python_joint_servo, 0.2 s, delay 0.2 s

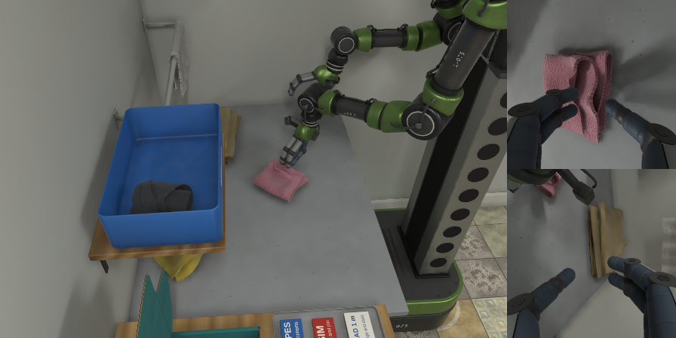R joints -2 -32 123 6 -76 -1, 401 -191 172, 82 10 -57, 57 -6 82, 40, tips 0 -29 146, 12 28 147, -12 28 147. L joints -41 3 79 6 -76 86, 441 -6 43, 47 34 -82, -53 -63 -57, 32, tips 0 25 145, 12 -24 147, -12 -24 147. Torso joints 722. Base. Camera 574 1041 1001, -1 -73 -68, -100 4 -3
right.servo_j([-0.027, -0.554, 2.152, 0.104, -1.334, -0.017])
right.gripper.move(0.040)
right.move_thumb(0.000, -0.029, 0.146)
right.move_index(0.012, 0.028, 0.147)
right.move_middle(-0.012, 0.028, 0.147)
left.servo_j([-0.722, 0.051, 1.378, 0.101, -1.318, 1.495])
left.gripper.move(0.032)
left.move_thumb(0.000, 0.025, 0.145)
left.move_index(0.012, -0.024, 0.147)
left.move_middle(-0.012, -0.024, 0.147)
torso.move(0.722)
base.move(0.000, 0.000, 0.000)

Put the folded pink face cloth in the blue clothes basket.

right.servo_j([-0.025, -0.554, 2.152, 0.104, -1.334, -0.019])
right.move_thumb(0.000, -0.028, 0.146)
left.servo_j([-0.619, 0.032, 1.532, 0.337, -1.469, 1.441])
left.gripper.move(0.042)
left.move_thumb(0.000, 0.030, 0.145)
left.move_index(0.012, -0.030, 0.147)
left.move_middle(-0.012, -0.030, 0.147)
